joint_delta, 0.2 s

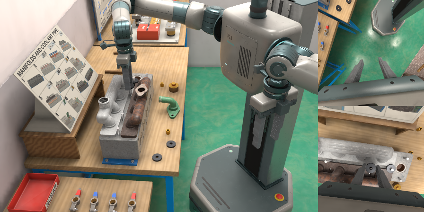R joints 101 53 -94 121 -82 91 104, 509 -259 170, 0 0 -100, -59 -81 0, 39. L joints 140 79 -109 134 -63 105 -34, 354 403 289, 0 0 -100, -100 2 0, 58. Torso joints 616. Base. Camera 955 901 970, -36 -71 -60, -88 48 -4

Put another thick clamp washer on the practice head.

R497500499501497498501461 B500500500
